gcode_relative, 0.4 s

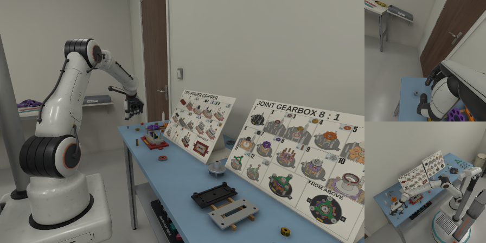R 406 658 63, -14 9 -99, 50 87 1, 15, tips 24 41 154, 24 93 157, 9 62 105, -14 57 93, -31 56 85. Base. Camera 163 -618 387, 43 86 -26, 89 -45 -1

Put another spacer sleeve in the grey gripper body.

G91 G1 X-9.2 Y8.5 Z-48.9 A-0.4 B0.3 C0.0 S14.9
